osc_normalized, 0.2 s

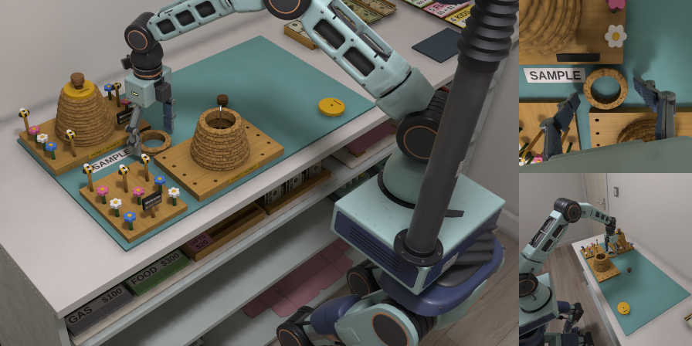R 591 246 40, 0 0 -100, 26 -97 0, 108. Base. Camera -430 916 1021, 52 -53 -67, -68 -73 5

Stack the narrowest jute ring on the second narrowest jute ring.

[0.000, 0.002, -0.028, 0.000, 0.000, 0.000, -0.57, 0.000, 0.000, 0.000]
